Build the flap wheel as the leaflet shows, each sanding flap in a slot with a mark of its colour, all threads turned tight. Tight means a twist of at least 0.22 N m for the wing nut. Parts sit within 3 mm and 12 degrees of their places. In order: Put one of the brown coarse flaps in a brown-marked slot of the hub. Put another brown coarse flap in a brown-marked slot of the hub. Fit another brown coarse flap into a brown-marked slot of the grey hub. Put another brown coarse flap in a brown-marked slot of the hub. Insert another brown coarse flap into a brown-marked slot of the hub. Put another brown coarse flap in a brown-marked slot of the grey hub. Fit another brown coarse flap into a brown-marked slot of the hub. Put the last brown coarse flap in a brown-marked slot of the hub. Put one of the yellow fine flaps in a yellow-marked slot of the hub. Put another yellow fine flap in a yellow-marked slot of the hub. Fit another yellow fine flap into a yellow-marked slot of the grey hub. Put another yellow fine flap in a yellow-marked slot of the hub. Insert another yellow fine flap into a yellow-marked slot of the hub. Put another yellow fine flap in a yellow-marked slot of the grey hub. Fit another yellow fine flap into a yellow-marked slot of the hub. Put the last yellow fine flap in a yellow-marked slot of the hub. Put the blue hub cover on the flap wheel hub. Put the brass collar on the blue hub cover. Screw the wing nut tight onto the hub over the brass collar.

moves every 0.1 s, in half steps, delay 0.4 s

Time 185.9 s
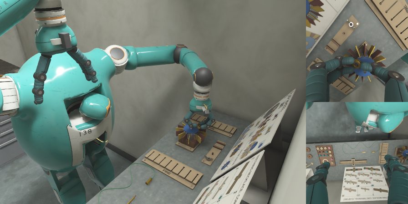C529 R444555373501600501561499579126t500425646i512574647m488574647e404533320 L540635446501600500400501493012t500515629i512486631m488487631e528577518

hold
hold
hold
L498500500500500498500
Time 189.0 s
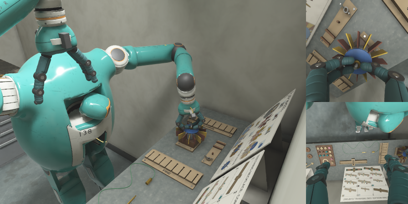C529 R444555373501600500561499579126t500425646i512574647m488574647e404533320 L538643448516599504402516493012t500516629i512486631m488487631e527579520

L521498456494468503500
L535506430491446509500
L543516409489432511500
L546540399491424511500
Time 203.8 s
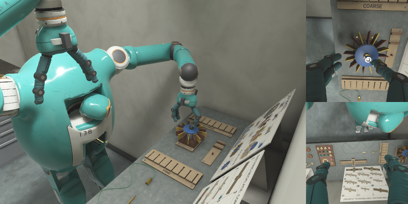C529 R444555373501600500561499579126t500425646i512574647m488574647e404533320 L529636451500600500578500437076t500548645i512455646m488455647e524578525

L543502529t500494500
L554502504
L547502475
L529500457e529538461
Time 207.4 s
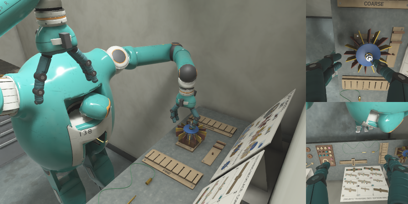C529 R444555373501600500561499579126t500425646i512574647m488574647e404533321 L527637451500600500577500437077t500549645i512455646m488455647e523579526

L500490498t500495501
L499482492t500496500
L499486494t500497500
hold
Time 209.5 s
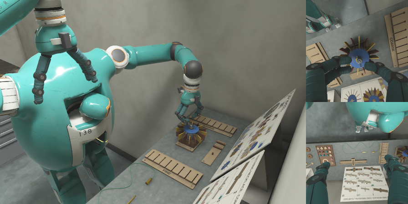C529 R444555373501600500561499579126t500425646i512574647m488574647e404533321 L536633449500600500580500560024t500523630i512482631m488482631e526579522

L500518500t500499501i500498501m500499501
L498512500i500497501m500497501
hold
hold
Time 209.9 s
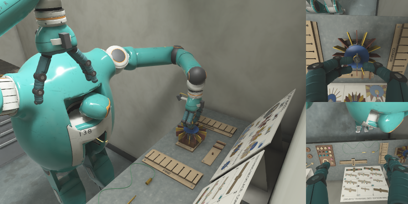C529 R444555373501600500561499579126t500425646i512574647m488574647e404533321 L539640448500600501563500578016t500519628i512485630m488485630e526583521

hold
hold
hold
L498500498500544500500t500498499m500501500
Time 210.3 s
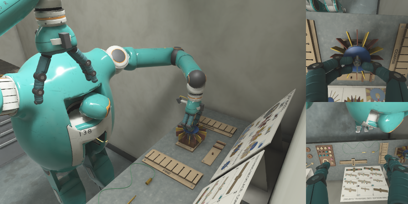C529 R444555373501600500561499579126t500425646i512574647m488574647e404533321 L539642448500600501563500578019t500519630i512483630m488483631e526584521

L496500498500590502500t500493497i500504498m500504498
L496500498500608502500t500496500i500503500m500503500
L496500498500610502500t500496498i500504499m500504499
L494500499500610502500t500490494i500508496m500508496
L494500499500610502500t500484489i500513492m500513492
L494500501500608502500t500486490i500511493m500510494
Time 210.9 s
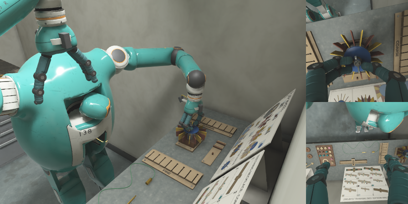C529 R444555373501600500561499579126t500425646i512574647m488574647e404533321 L538642447500600501593500537013t500515629i512485630m488485630e526583521

L494500503500610502500t500487492i500513494m500506498
L493500505500610502500t500490495i500511496m500500503
L493500505500610502500t500493497i500509497m500497503
L495502507502608502500t500496498i500507498m500495503
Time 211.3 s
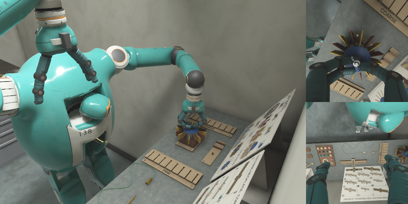C529 R444555373501600500561499579126t500425646i512574647m488574647e404533321 L537642447500600500595500467005t500512628i512485630m488494625e526583521

L495502507502608502500t500498499i500505498m500494503
L497502508502610502500t500499499i500504498
L499502508500610504500i500503499m500496502
L501500508500610504500t500499499i500502499
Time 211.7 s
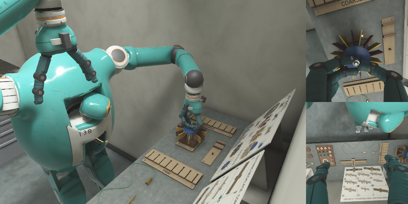C529 R444555373501600500561499579126t500425646i512574647m488574647e404533321 L537641448501600500542500409005t500512629i512485630m488495627e526581522

L501500506500608502500t500499500m500498501
L503500506500610500500t500499500m500498501
L503500504500610502500t500499500
L503502504502610502500t500498499
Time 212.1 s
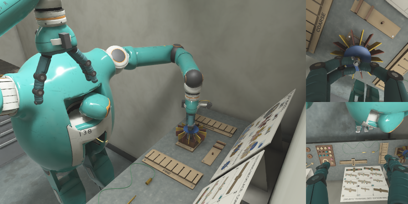C529 R444555373501600500561499579126t500425646i512574647m488574647e404533321 L536642449500600500464500407009t500514629i512486630m488489629e525580523

L506502503500610502500t500496498i500504498m500501499
L506502503500610502500t500495497i500506497m500502498e500490500
L506502501500606502500t500493496i500508497m500504498
L500500500500482500500t500492496
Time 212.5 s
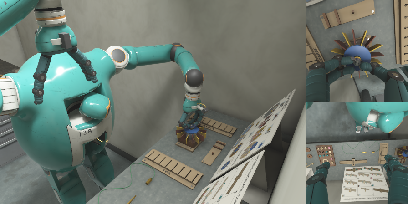C529 R444555373501600500561499579126t500425646i512574647m488574647e404533321 L537641450500600500408500462012t500515630i512484631m488487630e525579523

hold
Li500508497
Lm500501500
Lt500494497
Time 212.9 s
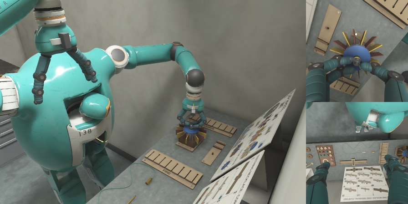C529 R444555373501600500561499579126t500425646i512574647m488574647e404533321 L538642450500600500401500516010t500514629i512485631m488490628e525578523

L500500500500500500500t500495498i500505498m500501500
L500498500500492500500t500498499i500502499m500500499
L500496500500484500500t500501500i500499500m500499500
L500494500500480500500t500503500i500498500m500497501
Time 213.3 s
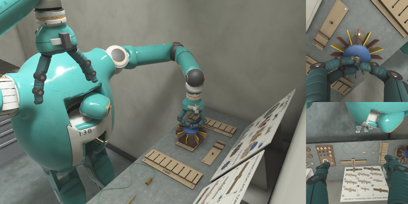C529 R444555373501600500561499579126t500425646i512574647m488574647e404533321 L537642450500600500400500502007t500513629i512486630m488491628e525578523

L500488500500480500500t500504500i500496500m500495501
L500472500500482500500t500505500i500495500m500494501
L500454500500488500500t500512501i500488500m500486501
L500438500500494500500t500514501i500488500m500483502
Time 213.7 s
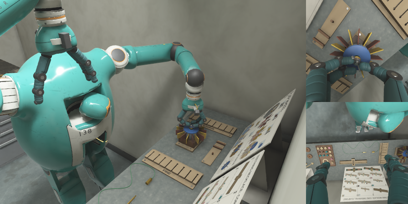C529 R444555373501600500561499579126t500425646i512574647m488574647e404533321 L537641450500600500400500494008t500514630i512485631m488491628e525578523

L500430498
L500434498t500506500i500495500
L500446500
L500464502
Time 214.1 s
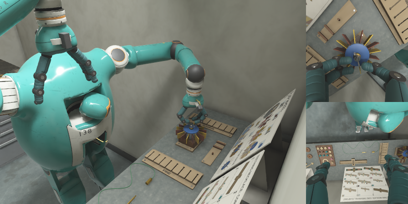C529 R444555373501600500561499579126t500425646i512574647m488574647e404533321 L537632450500600500402500483032t500525630i512475631m488478630e525574523

L500480500t500500499m500499500
hold
hold
L500500500
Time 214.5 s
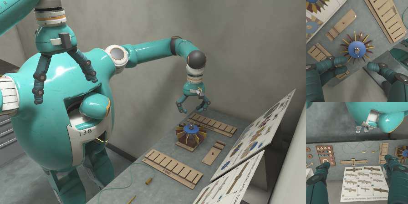C529 R444555373501600500561499579126t500425646i512574647m488574647e404533321 L537620450500600500402500483044t500531630i512470631m488471631e525570523

hold
hold
hold
hold
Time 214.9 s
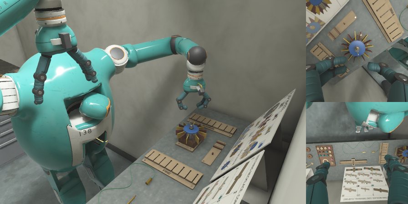C529 R444555373501600500561499579126t500425646i512574647m488574647e404533321 L537619450500600500402500483044t500531629i512470631m488470631e525570523

hold
hold
hold
hold
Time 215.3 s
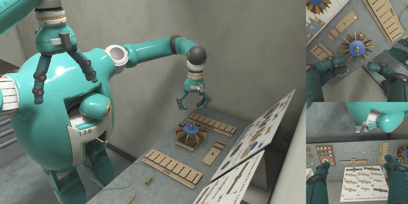C529 R444555373501600500561499579126t500425646i512574647m488574647e404533321 L537619450500600500401500483044t500531629i512470631m488470631e525570523

hold
hold
hold
hold
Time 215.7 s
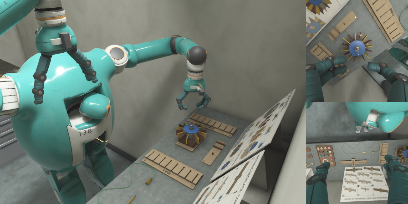C529 R444555373501600500561499579126t500425646i512574647m488574647e404533321 L537619450500600500401500483044t500531629i512470631m488470631e525570523

done
